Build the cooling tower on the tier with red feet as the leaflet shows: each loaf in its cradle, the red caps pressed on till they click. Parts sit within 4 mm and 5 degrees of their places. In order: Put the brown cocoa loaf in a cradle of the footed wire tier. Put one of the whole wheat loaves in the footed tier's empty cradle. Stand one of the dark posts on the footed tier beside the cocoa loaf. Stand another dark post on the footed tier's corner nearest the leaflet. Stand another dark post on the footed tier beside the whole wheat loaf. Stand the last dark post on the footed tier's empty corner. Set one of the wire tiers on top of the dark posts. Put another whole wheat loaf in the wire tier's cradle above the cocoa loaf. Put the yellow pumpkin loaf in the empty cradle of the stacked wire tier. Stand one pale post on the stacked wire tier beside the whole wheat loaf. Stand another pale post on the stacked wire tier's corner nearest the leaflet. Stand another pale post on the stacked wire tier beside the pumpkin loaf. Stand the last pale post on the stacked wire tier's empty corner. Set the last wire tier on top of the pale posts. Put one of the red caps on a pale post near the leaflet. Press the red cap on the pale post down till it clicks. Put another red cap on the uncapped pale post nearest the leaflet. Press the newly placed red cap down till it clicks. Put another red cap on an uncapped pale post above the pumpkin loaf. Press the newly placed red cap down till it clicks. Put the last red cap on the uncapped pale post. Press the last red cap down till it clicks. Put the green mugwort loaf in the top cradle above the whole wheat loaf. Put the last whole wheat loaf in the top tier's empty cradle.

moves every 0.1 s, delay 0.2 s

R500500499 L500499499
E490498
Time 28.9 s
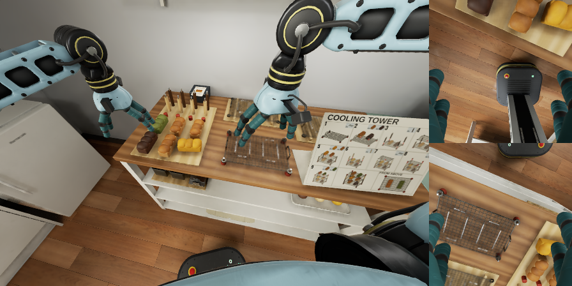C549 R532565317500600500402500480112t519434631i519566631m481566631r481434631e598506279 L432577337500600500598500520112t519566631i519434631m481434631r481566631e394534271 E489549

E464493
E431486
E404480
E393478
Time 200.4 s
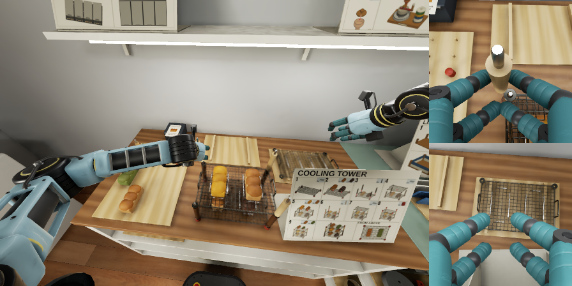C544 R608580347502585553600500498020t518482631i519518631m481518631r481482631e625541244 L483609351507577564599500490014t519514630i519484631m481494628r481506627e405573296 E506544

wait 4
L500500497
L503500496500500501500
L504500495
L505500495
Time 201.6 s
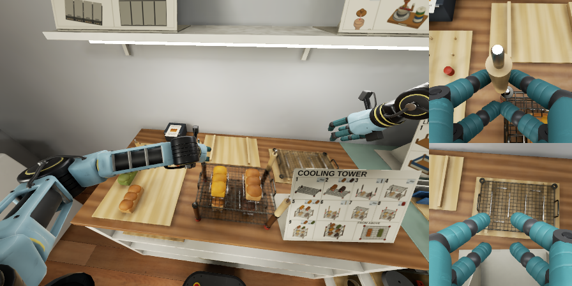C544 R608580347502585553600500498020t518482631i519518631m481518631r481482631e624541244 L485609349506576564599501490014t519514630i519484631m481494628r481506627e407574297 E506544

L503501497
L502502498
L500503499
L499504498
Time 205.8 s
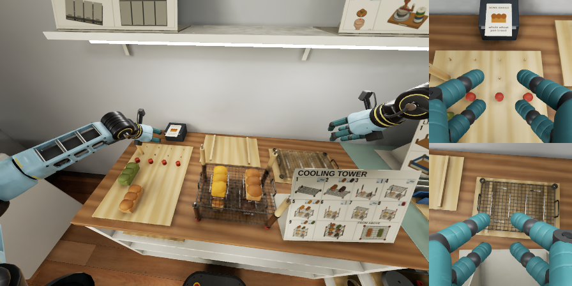C544 R608580347502585553600500498020t518482631i519518631m481518631r481482631e625541244 L424610376506577564599501490033t519524631i519476631m481476631r481525631e382565274 E506544

L445526524
L448524522
L453522520
L462518516
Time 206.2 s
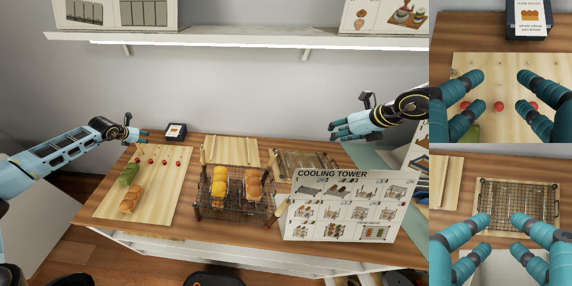C544 R608580347502585553600499498020t518482631i519518631m481518631r481482631e625541244 L405619385507577564599500490033t519524631i519476631m481476631r481525631e384566276 E506544

L471514512
L481509507
L489505504500500500500
hold
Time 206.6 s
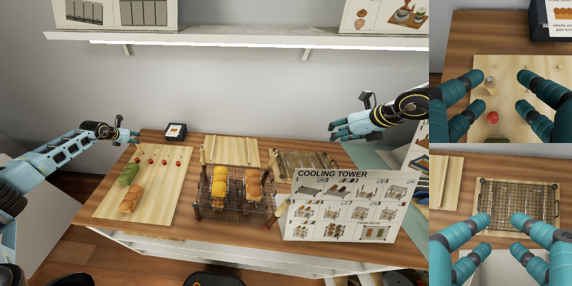C544 R608580347502585553600499498020t518482631i519518631m481518631r481482631e625541244 L392625391507577564599500490033t519524631i519476631m481476631r481525631e387569280 E506544

hold
hold
hold
hold
hold
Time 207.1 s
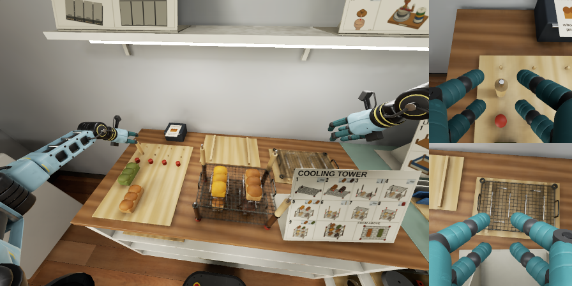C544 R608580347502585553600499498020t518482631i519518631m481518631r481482631e625541244 L390626392507577564599500490033t519524631i519476631m481476631r481525631e388569281 E506544

L502499499
hold
hold
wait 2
L500517498
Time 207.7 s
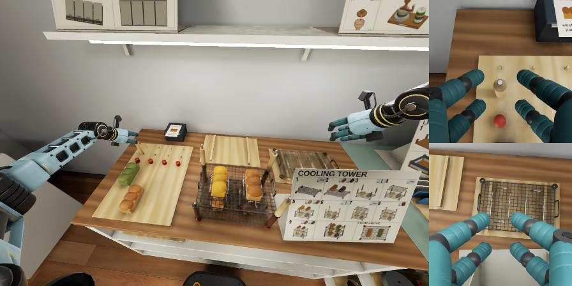C544 R608580347502585553600499498020t518482631i519518631m481518631r481482631e625541244 L390626392507577564599500490033t519524631i519476631m481476631r481525631e388569281 E506544

L500534498
L500547499
L500548499
L501539499
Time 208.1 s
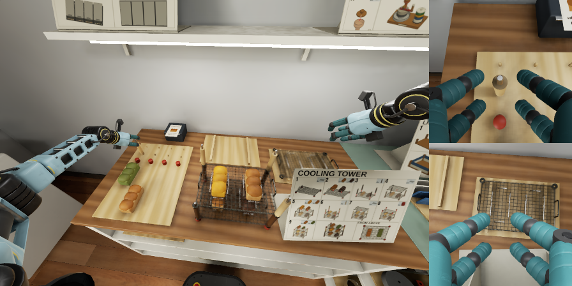C544 R608580347502585553600499498020t518482631i519518631m481518631r481482631e625541244 L390636392507577564599500490033t519524631i519476631m481476631r481525631e390573282 E506544

L501528498
L500515498
hold
hold
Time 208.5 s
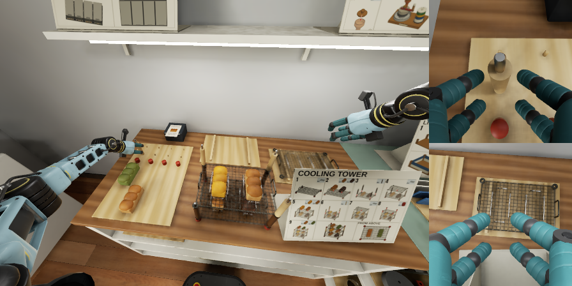C544 R608580347502585553600499498020t518482631i519518631m481518631r481482631e625541243 L390647391507577564599500490033t519524631i519476631m481476631r481525631e395578284 E506544

hold
Lt500494500i500506500m500505500r500495500
L500499499t500489500i500512500m500511500r500489500
Lt500496500i500503500m500503500r500496500
L500499499t500495498i500508497m500508498r500492498
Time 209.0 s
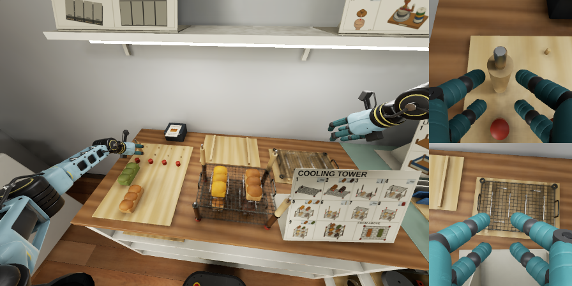C544 R608580347502585553600499498020t518482631i519518631m481518631r481482631e625541244 L390648392507577564599500490022t519519631i519480631m481480631r481520631e395578285 E506544

Lt500491497i500516494m500515495r500486495
L500499499t500485494i500524489m500523490r500478490
Li500522490m500518492r500483492
Lt500485494r500489495
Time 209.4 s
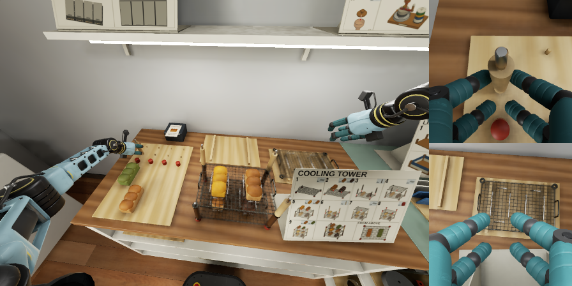C544 R608580347502585553600499498020t518482631i519518631m481518631r481482631e625541244 L390648392507577564599500490014t519516630i519485630m481494627r481507627e395579285 E506544

Lm500510495
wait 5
L500497499
L500485499
L501471497
L508458490501498500500
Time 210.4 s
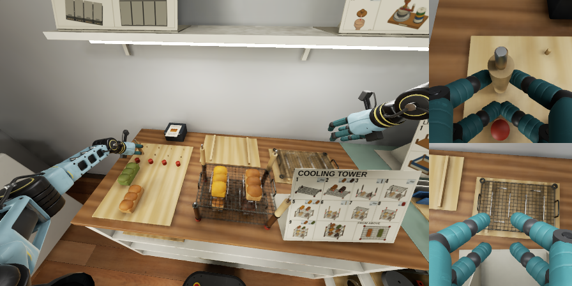C544 R608580347502585553600499498020t518482631i519518631m481518631r481482631e625541244 L390647392507577564599500490014t519515630i519485630m481495627r481506627e395578285 E506544

L518454481500496500500
L531462468500494500500
L540474458500491499500
L547483453500490499500
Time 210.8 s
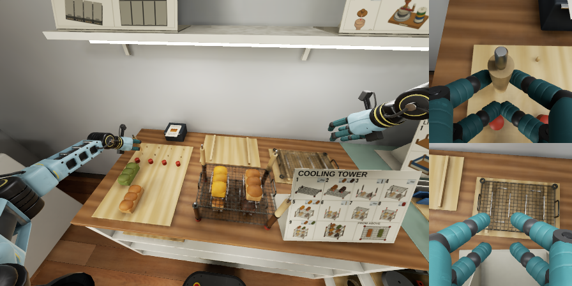C544 R608580347502585553600499498020t518482631i519518631m481518631r481482631e625541243 L393634388504577564600500493014t519515630i519485630m481495627r481506627e386570277 E506544

L549487451500490499500
L550487451500490499500
L549488451500489499500
L549487452499489500500
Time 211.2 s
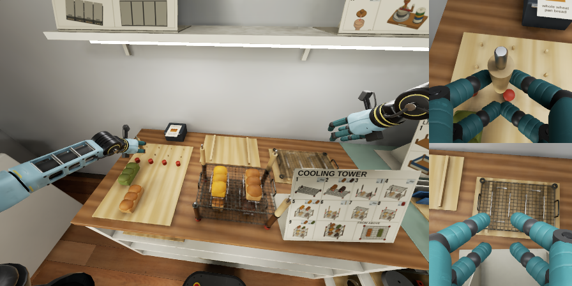C544 R608580347502585553600500498020t518482631i519518631m481518631r481482631e625541244 L409627373497576565600500504014t519515630i519485630m481495627r481506627e380565269 E506544

L549487451499489500500
L549487451499490500500
L549488451500489499500
L549488452500489499500
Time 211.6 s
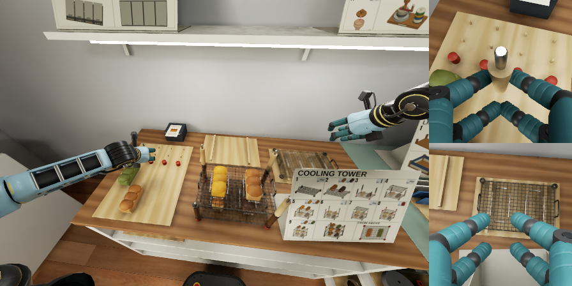C544 R608580347502585553600499498020t518482631i519518631m481518631r481482631e625541244 L425623356489576564598500517014t519515630i519485630m481495627r481506627e379566267 E506544

L548487452500489500500
L548487452499489500500e525523531
L548487451499489500500e533525537
L549488451499489500500e541521544
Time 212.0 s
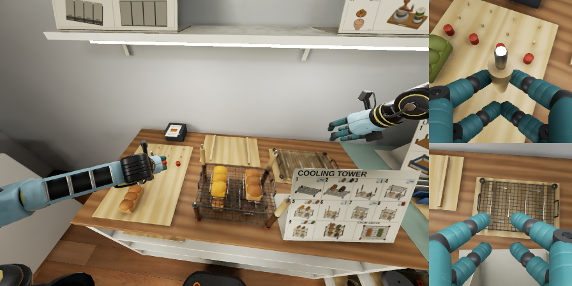C544 R608580347502585553600499498020t518482631i519518631m481518631r481482631e625541244 L442619339481576562596499530014t519515630i519485630m481495627r481506627e384572274 E506544

L549488452499489500500e549510551
L545488456499491500500e553479558
L539489461499492501500e555454559
L533490466500492501500e558439553
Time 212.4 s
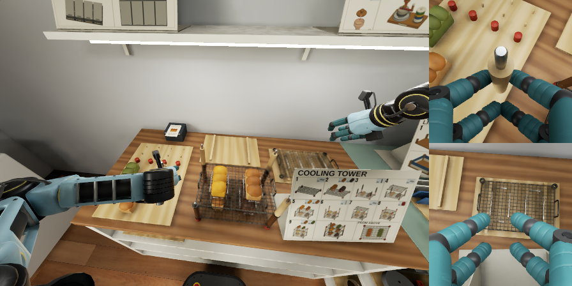C544 R608580347502585553600499497020t518482631i519518631m481518631r481482631e625541244 L459615323474577559591499542014t519515630i519485630m481495627r481506627e399575291 E506544

L532491466499491501500e565441543
L532490464499491501500e569451532
Re500499500 L529491467499492501500e563464520
L523492473499494501500e550474511
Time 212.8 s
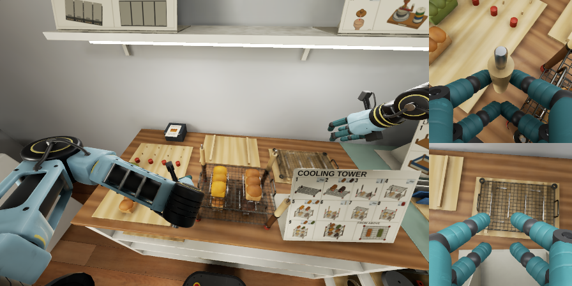C544 R608580347502585553600499497020t518482631i519518631m481518631r481482631e624541244 L471611311469576557587498550014t519515630i519485630m481495627r481506627e420556307 E506544

L516495481e534483505
L509497488499497500500e521489502
Le509494501
L501499497
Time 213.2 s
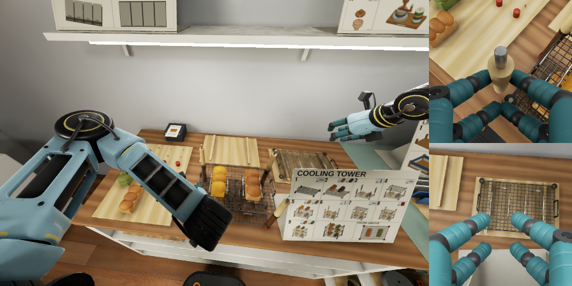C544 R608580347502585553600500498020t518482631i519518631m481518631r481482631e624541244 L479609302465576554584500555014t519515630i519485630m481495627r481506627e434549310 E506544

hold
hold
hold
hold
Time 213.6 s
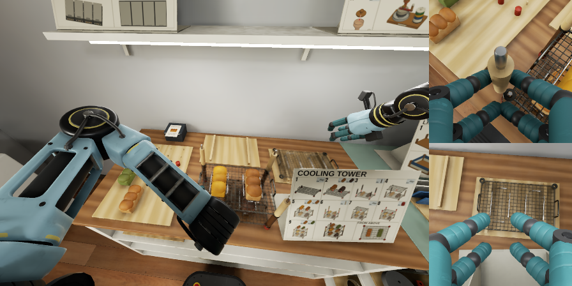C544 R608580347502585553600500498020t518482631i519518631m481518631r481482631e624541244 L480609301464576554583500556014t519515630i519485630m481495627r481506627e436549310 E506544

hold
L497500500
hold
L497500499
hold
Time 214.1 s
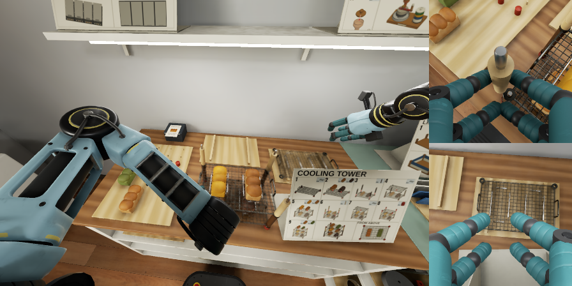C544 R608580347502585553600500498020t518482631i519518631m481518631r481482631e624541244 L480609301464576553583500556014t519515630i519485630m481495627r481506627e435548310 E506544

hold
hold
L500500499
L503501499
L505501500e507496500
